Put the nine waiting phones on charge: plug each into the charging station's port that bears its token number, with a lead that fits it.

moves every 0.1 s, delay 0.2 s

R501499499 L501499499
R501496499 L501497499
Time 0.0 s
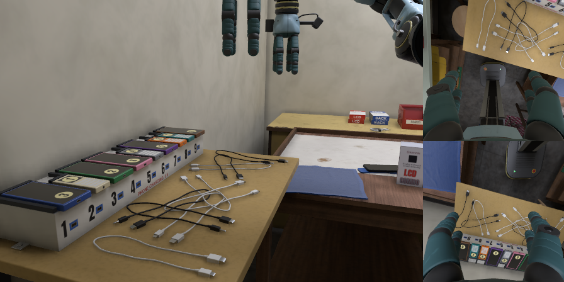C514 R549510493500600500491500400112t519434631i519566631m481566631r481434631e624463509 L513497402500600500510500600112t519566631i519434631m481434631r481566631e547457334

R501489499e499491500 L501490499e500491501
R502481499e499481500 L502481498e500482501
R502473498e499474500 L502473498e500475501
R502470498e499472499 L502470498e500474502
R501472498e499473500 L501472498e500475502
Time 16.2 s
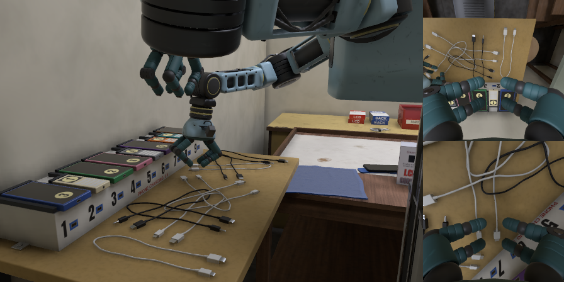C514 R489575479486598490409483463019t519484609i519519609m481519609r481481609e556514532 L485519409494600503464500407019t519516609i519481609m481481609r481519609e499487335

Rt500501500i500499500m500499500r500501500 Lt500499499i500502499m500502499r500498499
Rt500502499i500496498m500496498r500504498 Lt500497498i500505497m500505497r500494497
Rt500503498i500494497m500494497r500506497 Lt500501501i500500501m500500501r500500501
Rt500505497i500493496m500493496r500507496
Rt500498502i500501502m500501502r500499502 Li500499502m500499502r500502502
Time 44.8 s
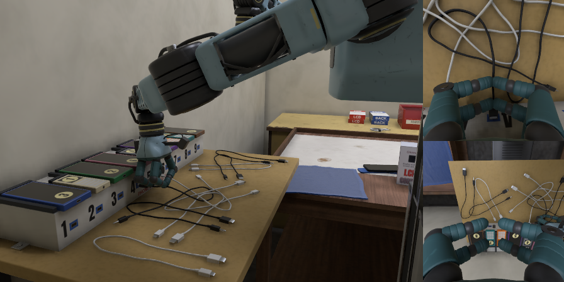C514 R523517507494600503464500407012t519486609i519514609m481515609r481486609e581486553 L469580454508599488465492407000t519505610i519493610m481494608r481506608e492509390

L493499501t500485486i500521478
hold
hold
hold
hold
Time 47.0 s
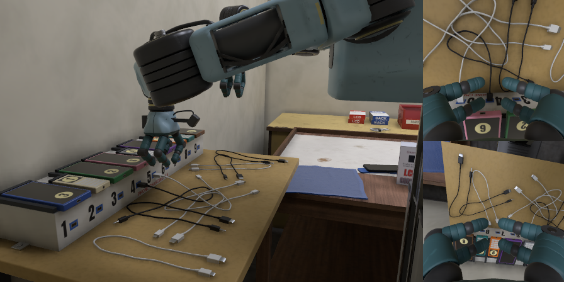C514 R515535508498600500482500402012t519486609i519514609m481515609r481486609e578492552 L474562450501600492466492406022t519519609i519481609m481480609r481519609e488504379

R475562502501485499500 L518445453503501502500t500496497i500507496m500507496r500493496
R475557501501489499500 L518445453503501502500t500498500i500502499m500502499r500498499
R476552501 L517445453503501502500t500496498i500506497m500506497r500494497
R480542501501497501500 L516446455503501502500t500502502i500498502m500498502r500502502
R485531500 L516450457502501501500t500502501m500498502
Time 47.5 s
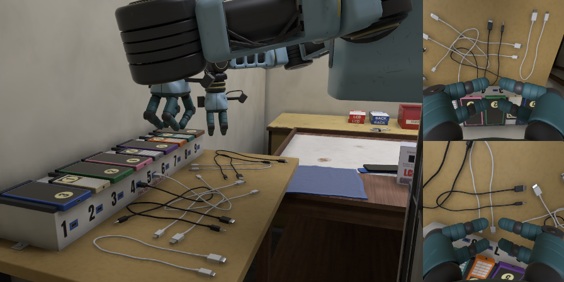C514 R504563509504600500506499400012t519486609i519514609m481515609r481486609e569502546 L481538431496600498465497406010t519514607i519487607m481487607r481513607e489494357

R492518500 L513460466502500501500t500502502i500497503
L510471476
R499502500 L506484487500500500500r500501501
hold
hold
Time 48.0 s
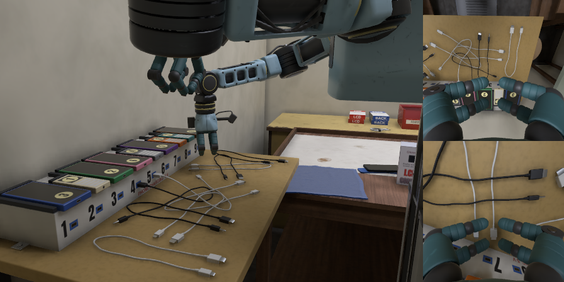C514 R498575509504600500509500400012t519486609i519514609m481515609r481486609e564507541 L486519415493600503465500406013t519515609i519486609m481486608r481514608e495486341

hold
hold
R501504500
R501511500
R501520500
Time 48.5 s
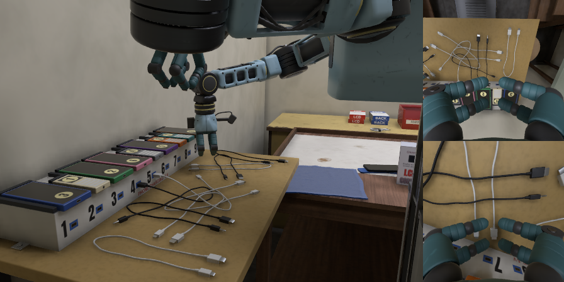C514 R497576510503600501509500400012t519486609i519514609m481515609r481486609e564507541 L486517414493600502464500407013t519515609i519485609m481485609r481515609e495486340

R500525500
R500525500
R501522499
R501515500
R501510500
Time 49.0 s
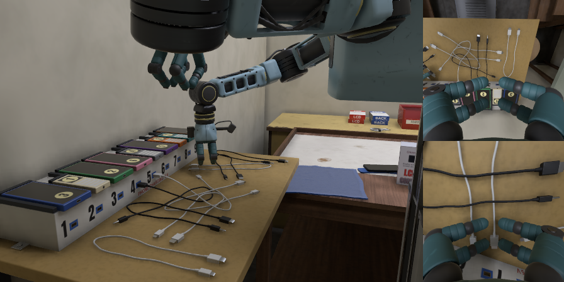C514 R497584510503600500509500400012t519486609i519514609m481515609r481486609e563510539 L486517414493600502464500407013t519515609i519485609m481485609r481515609e495486340

hold
hold
hold
Rt500505500i500495500m500496501r500504501
hold
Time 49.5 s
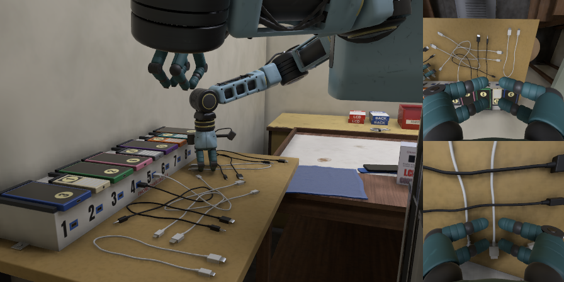C514 R497588510503600501509500400012t519486609i519514609m481514608r481486609e563512538 L487517414493600502464500407013t519515609i519485609m481485609r481515609e495486340

Rt500505500i500495500m500496501r500504501
Rt500505499i500495500m500496500r500505500
Rt500505500i500495500m500496500r500505500 L501499500
Rt500504500i500495500m500496500
R501501499t500505500i500495500m500500501r500499501
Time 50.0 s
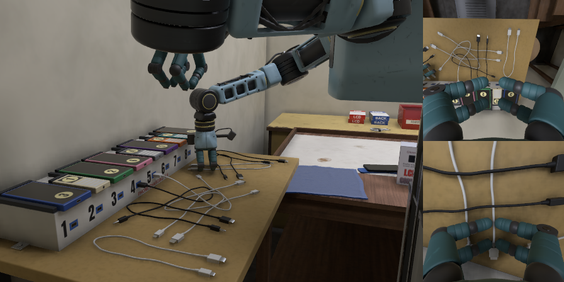C514 R497588510503600501509500400001t519492609i519509609m481510608r481491609e563512538 L487517414493600502464500407013t519515609i519485609m481485609r481515609e495486340

Rt500505500i500495500m500501501
Rt500506499i500494499
hold
R501503500t500504496i500494495m500495497r500505497
Rt500505495i500493494m500494496r500506496
R501502500
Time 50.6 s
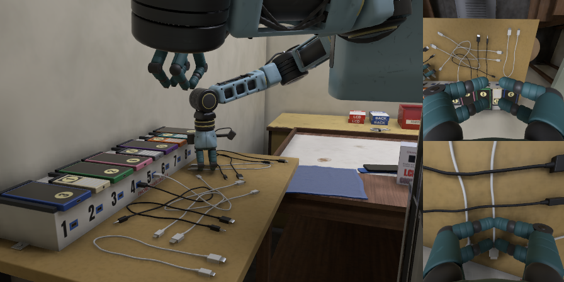C514 R497588510503600501509500400000t519495611i519507611m481509609r481492609e563512538 L487517413493600502464500407013t519515609i519485609m481485609r481515609e495486340

R501498500t500504497i500494496m500497498r500503498
R501493500e499494503
R501487500
R502483499i500493496r500503499
R502487500t500505497i500493495m500497498r500503498
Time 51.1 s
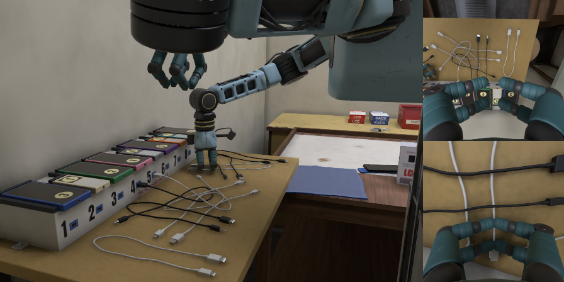C514 R497587510503600501509500400000t519495610i519507610m481506608r481494607e563511538 L486517414493600502464500407013t519515609i519485609m481485609r481515609e495486340

Ri500492495m500496498r500504498
R501498500t500506496i500492494m500495497r500504497
Ri500491494r500505497
Rt500506495i500490493m500494496r500506496
R501499500m500494495r500506495
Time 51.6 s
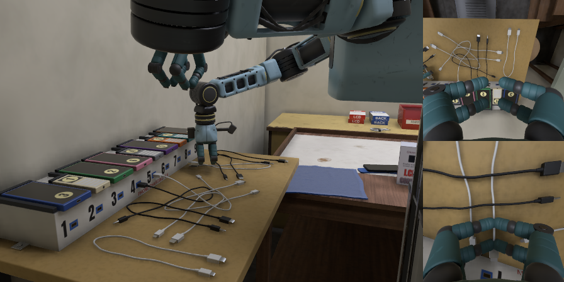C514 R497583510503600501509500400000t519496610i519507610m481506608r481494608e563509540 L487517414493600502464500407013t519515609i519485609m481485609r481515609e495486340

R502496502500503500500t500507495i500489492m500493495r500507495
R504492506500507499500m500493494r500507494
R508488514500516498500t500507494i500488491m500492494r500508494
R511487522500524496500m500492493r500508493
R510491527500529496500t500508494i500487490m500491493r500509493
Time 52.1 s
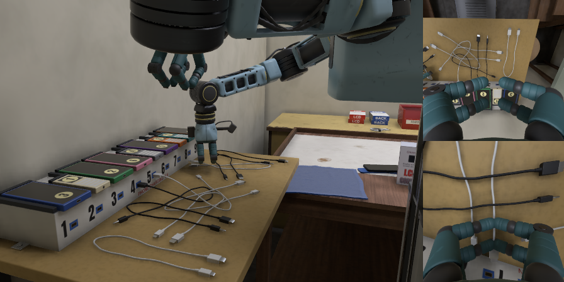C514 R497582510503600500506500400000t519496610i519506610m481506608r481495608e564509540 L487517414493600502464500407013t519515609i519485609m481485609r481515609e495486340

R506496528500528495500t500508493i500487489m500490492r500509492
R500502522500521497500t500509493i500486489r500510492
R494504515500513498500i500486488m500489491r500510491
R493504508501506499500t500509493i500485488r500511491
R494502504t500510492i500485487m500488490r500511490
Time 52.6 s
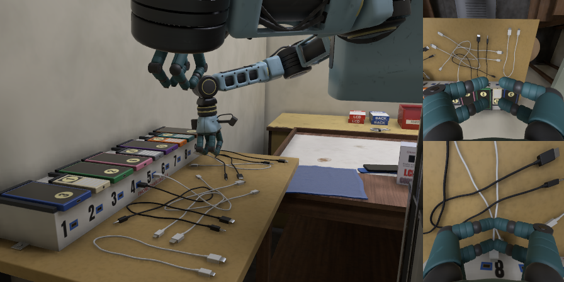C514 R500579520509600498469501405000t519496609i519506610m481506608r481495608e567507543 L487517414493600502464500407013t519515609i519485609m481485609r481515609e495486340

Rr500512490
Rt500510491i500484486m500488489r500512489
Rm500487489r500513489
Rt500511491i500483485m500487488r500513488
Rt500511490i500483484m500486487r500514487
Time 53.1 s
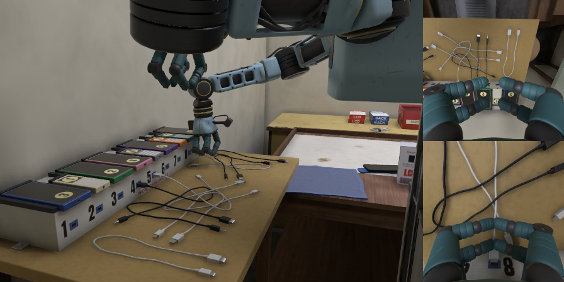C514 R498580523510600498464502407000t519496609i519506610m481506608r481495608e565508542 L486517414493600502464500407013t519515609i519485609m481485609r481515609e495486340

Ri500482484
Rt500512490i500482483m500485486r500514486
Rt500512489i500482482r500515485
Ri500481482m500484485
Ri500481481m500484484r500516484
Rt500513489
R499500500t500513488i500480480m500483483r500517483
R498501500i500480479
R497501500501501500500m500483482
R496501501
R496500501
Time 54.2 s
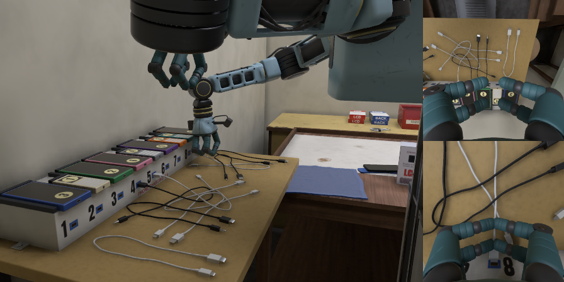C514 R498581523510600498464502407000t519496609i519506609m481506608r481495608e565508541 L487517414493600502464500407013t519515609i519485609m481485609r481515609e495486340

R496499501
R498499501500500501500
hold
hold
hold
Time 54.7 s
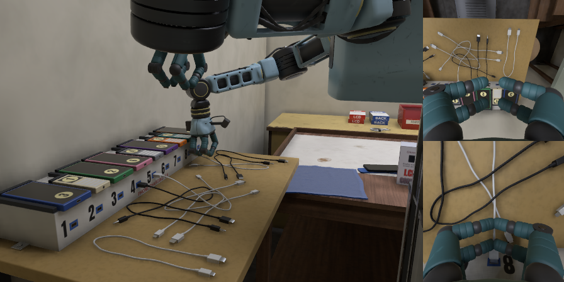C514 R496581523510600499464502407000t519496609i519506609m481506608r481495608e564508540 L487517414493600502464500407013t519515609i519485609m481485609r481515609e495486340

hold
hold
hold
hold
hold
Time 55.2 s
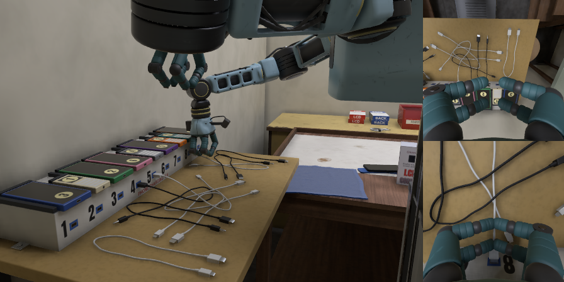C514 R496581523509600499464502407000t519496609i519506609m481506608r481495608e564508541 L487517414493600502464500407013t519515609i519485609m481485609r481515609e495486340

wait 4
R499498500
R498496501
R497496501
R496496502
R494497502
R492497503
R491498503r500517482
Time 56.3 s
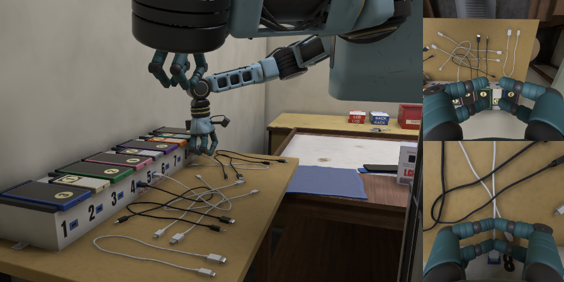C514 R496580523509600499464502407000t519496609i519506609m481506608r481495608e563508540 L487517414493600502464500407013t519515609i519485609m481485609r481515609e495486340

R491498503501500501500
hold
hold
hold
hold
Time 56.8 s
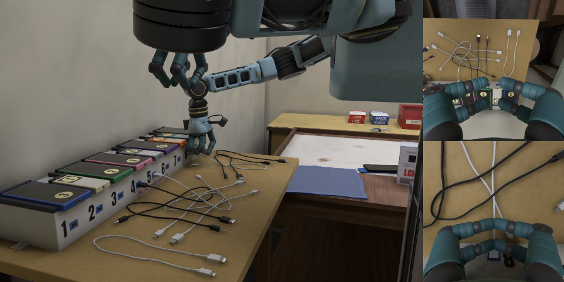C514 R494580524509600499464503407000t519496609i519506609m481506608r481495608e562508539 L487517414493600502464500407013t519515609i519485609m481485609r481515609e495486340

hold
hold
hold
hold
hold
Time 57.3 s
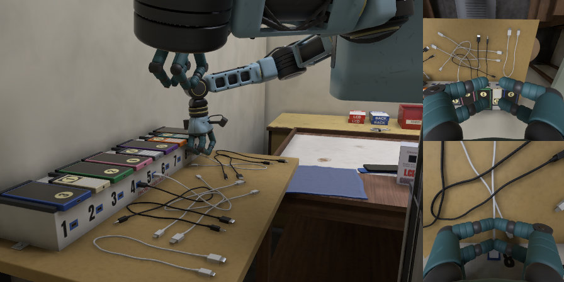C514 R494580524509600499464503407000t519496609i519506609m481506608r481495608e562508539 L487517414493600502464500407013t519515609i519485609m481485609r481515609e495486340

hold
hold
hold
hold
hold
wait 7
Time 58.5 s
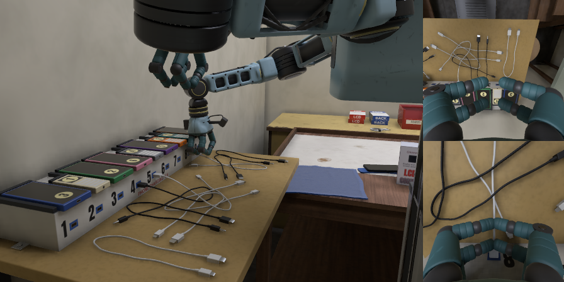C514 R494580524509600499464503407000t519496609i519506609m481506608r481495608e562508539 L487517413493600502464500407013t519515609i519485609m481485609r481515609e495486340

hold
hold
hold
hold
hold
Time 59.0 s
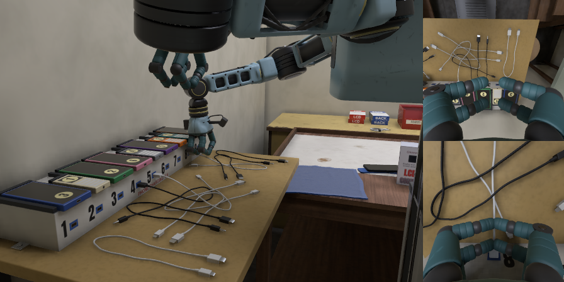C514 R494580524509600499464503407000t519496609i519506609m481506608r481495608e562508539 L487517413493600502464500407013t519515609i519485609m481485609r481515609e495486340

hold
hold
hold
hold
hold
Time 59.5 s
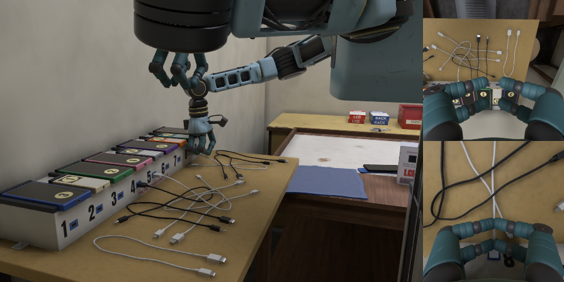C514 R494580524509600499464503407000t519496609i519506609m481506608r481495608e562508539 L487517413493600502464500407013t519515609i519485609m481485609r481515609e495486340

hold
hold
hold
hold
hold
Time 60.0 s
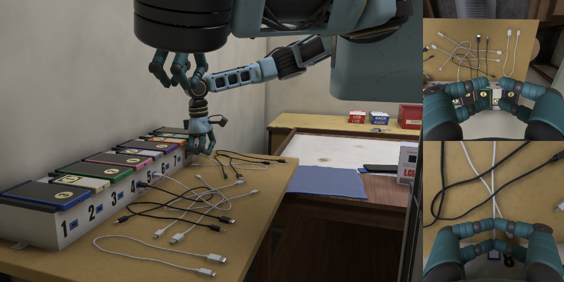C514 R494580524509600499464503407000t519496609i519506609m481506608r481495608e562508539 L487517413493600502464500407013t519515609i519485609m481485609r481515609e495486340

hold
hold
hold
hold
hold
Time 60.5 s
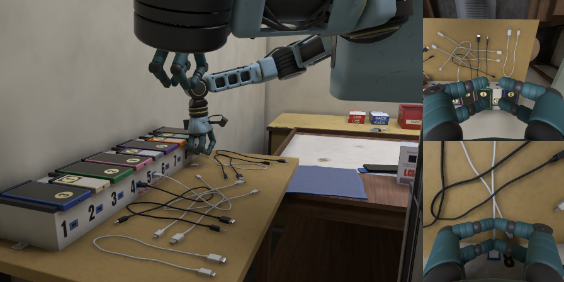C514 R494580524509600499464503407000t519496609i519506609m481506608r481495608e562508539 L487517413493600502464500407013t519515609i519485609m481485609r481515609e495486340

hold
hold
hold
R497498501t500511489i500482482m500485485r500515485 L498502501500498499500t500511501i500489501m500489502r500511501
R498499501t500499496i500495492m500497494r500503494 L497505501499495499500t500522511i500476512m500476513r500524512
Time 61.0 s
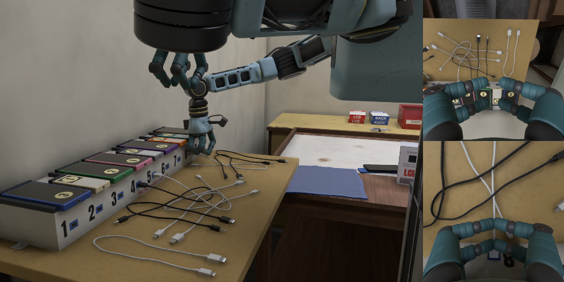C514 R494580524509600499464503407000t519496609i519506609m481506608r481495608e562508539 L487517413493600502464500407013t519515609i519485609m481485609r481515609e495486340

R500499500t500486500i500511499m500511500r500488500 L496509502499491499500t500529520i500467522m500468522r500532522
R501499500t500483501i500518500m500517501r500482501 L496511503499488499500t500538519i500460519m500460519r500540519
R503499499t500485502i500517502m500519503r500480503 L496512503499486498500t500529512r500530512
Rt500491501m500515502r500486502 L497513503498486498500i500483503
R504498499m500506501r500495501 L497513503498486498500t500508500i500490500m500490500r500510500
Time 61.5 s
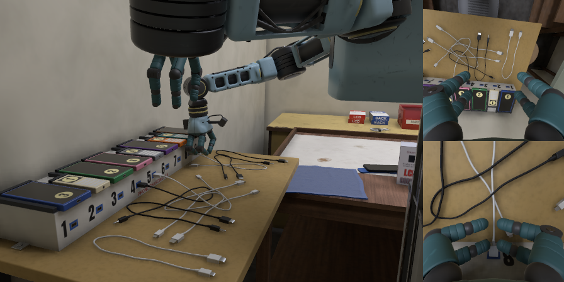C514 R494580524509600500464503407017t519483609i519516608m481516608r481484608e562508540 L485520414495600501475499403088t519553630i519448630m481449630r481551630e494487341

R504495499500500501500m500501500 L496512503499486498500
R505488498500500502500m500498500r500502500 L496513504499486498500
R507480497501500503500 L495513503499485498500e498502504
R512467495501500503500r500501500 L495513503499485498500
R518456493t500505500i500495500m500495500r500505500 L495512503499485498500
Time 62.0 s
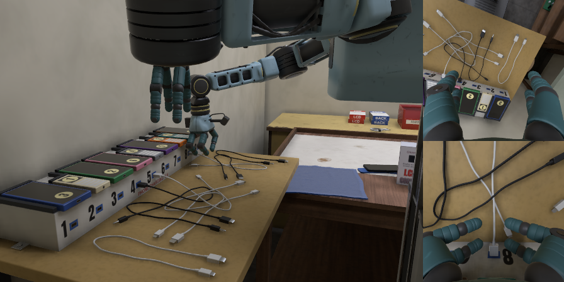C514 R495578524507600500464502407030t519477609i519523609m481524609r481476609e564508541 L483526416499600497496497400112t519566631i519434631m481434631r481566631e493489344

R524445489500500502500r500505500 L495513503500486498500
R528438485500500502500t500505500i500495500m500495500r500505500 L495513504500486498500
R531435482500500503500t500505500i500495500m500495500r500505500e520476516 L494513503500486498500
R532434480500500503500t500501500i500499500m500499500r500501500 L494513503500486497500
R533434479500499503500t500504498i500494497m500495497r500506497 L494513503500486497500
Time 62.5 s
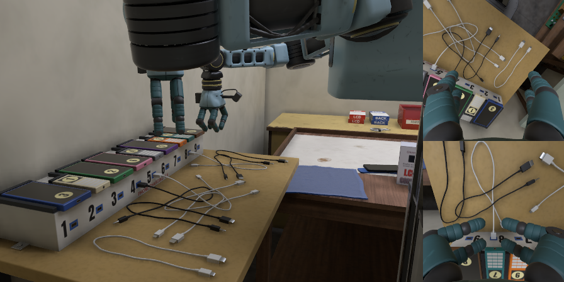C514 R504557519502600501464502407020t519482609i519518609m481519609r481482609e572501548 L480532418503600496518496402112t519566631i519434631m481434631r481566631e493491345

R533434479500499503500t500502500i500498500m500498500r500502500 L494512503500486497500
R532436480500499503500t500503498i500496498m500495498r500505498 L494513503500486498500
R530440481500500503500t500499501i500501501m500501501r500499501 L495513503500486498500
R524452485500500502500t500500501i500500501m500500501r500500501 L494513503500486498500
R518466489500500501500r500499501 L494513502500485498500
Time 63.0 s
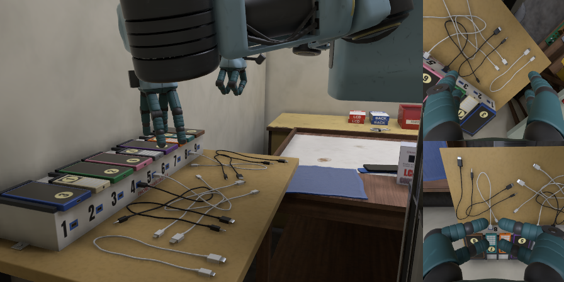C514 R517529511495600502464501407012t519486608i519514608m481514608r481486608e580491552 L477537419508600497538494408112t519566631i519434631m481434631r481566631e492494347

R510481493 L493513503501486498500
L493513503501486498500
L493513503501486498500
L494513502501486498500
L494513502501486498500
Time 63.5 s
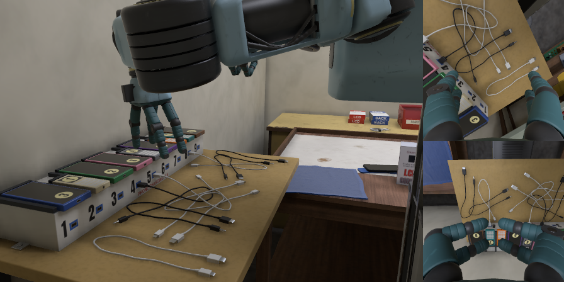C514 R522517507493600503464500407012t519486609i519514609m481515609r481486609e581486553 L474543421513599499557492418112t519566631i519434631m481434631r481566631e492496349

L494512502501486498500
L493512502501485498500e500502502
L493513502501485498500
L493513502502486498500
L494514502502487498500
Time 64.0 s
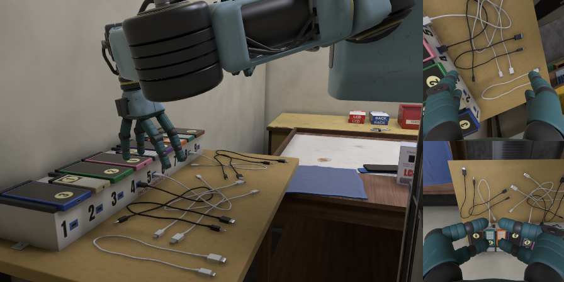C514 R522517507494600502464500407012t519486609i519514609m481515609r481486609e581486553 L471549422516599503573490432112t519566631i519434631m481434631r481566631e492499350

L494519502502488498500
L495526501501490499500
L496538501
R501499500 L497546501501497500500
L498551501
